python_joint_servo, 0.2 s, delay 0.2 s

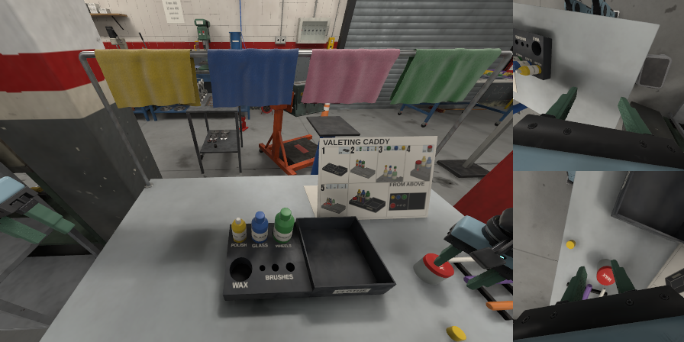R joints 111 96 -87 130 -91 89 -88, 329 -445 940, 2 -2 -100, 85 53 0, 44. L joints 112 83 -74 107 112 -92 26, 417 410 1023, 1 -36 -93, 0 93 -36, 75. Torso joints 418. Base. Camera 194 -5 1338, 79 -4 -62, -5 -100 0
right.servo_j([1.943, 1.683, -1.511, 2.270, -1.595, 1.553, -1.544])
right.gripper.move(0.044)
left.servo_j([1.946, 1.453, -1.295, 1.865, 1.954, -1.609, 0.455])
left.gripper.move(0.075)
torso.move(0.418)
base.move(0.000, 0.000, 0.000)

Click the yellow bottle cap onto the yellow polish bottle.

right.servo_j([1.927, 1.847, -1.647, 2.346, -1.665, 1.441, -1.486])
left.servo_j([1.950, 1.452, -1.291, 1.865, 1.955, -1.614, 0.457])
torso.move(0.416)
